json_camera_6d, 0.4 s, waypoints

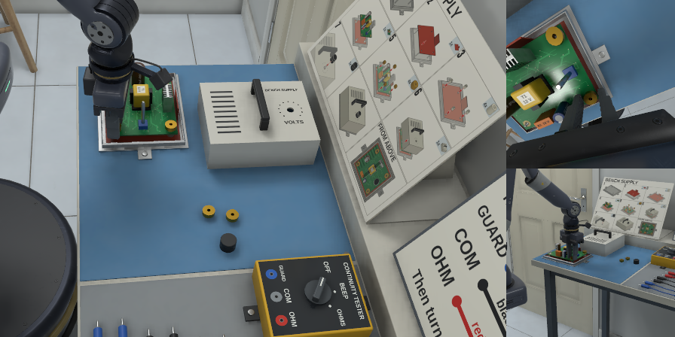R -238 -76 1167, -12 65 75, 0 75 -66, 26. Base. Camera 886, 13 -65 -74
{"arm": {"position": [-0.238, -0.076, 1.167], "rotation": [0.992, 0.084, 0.089, -0.004, 0.753, -0.658], "gripper": 0.026}, "base": [0.000, 0.000, 0.000]}

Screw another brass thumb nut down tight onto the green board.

{"arm": {"position": [-0.238, -0.076, 1.168], "rotation": [0.720, -0.459, 0.521, 0.682, 0.606, -0.410], "gripper": 0.026}, "base": [0.000, 0.000, 0.000]}
